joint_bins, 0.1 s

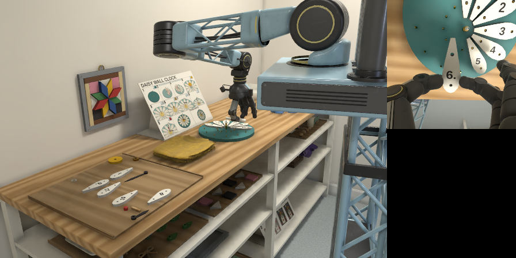R joints 6 95 -74 105 99 74 -9, 414 -526 92, -1 -3 -100, -24 -97 3, 27, tips 0 -27 158, 30 95 176, 0 24 160, -30 95 176. Torso joints 743. Base. Camera 4 1023 583, 37 -87 -32, -93 -38 -3

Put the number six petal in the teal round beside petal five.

131 130 130 124 130 126 127 21 128 128 128 128 128 128 128 128 128 128 128 128 128 128 128 128
